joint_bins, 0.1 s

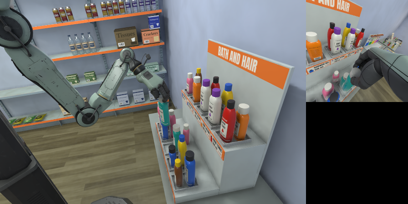R joints 14 11 123 -41 -110 69, 508 -238 351, 26 -8 -96, -19 -98 3, 30, tips 20 31 149, 31 79 150, 8 80 150, -13 52 68. Torso joints 840. Base. Camera -33 -722 748, 60 62 -50, 66 -74 -12

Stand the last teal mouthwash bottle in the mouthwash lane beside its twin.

129 124 119 128 133 141 32 128 128 128 128 128 128 128 128 128 128 128 128 128 128 128 128
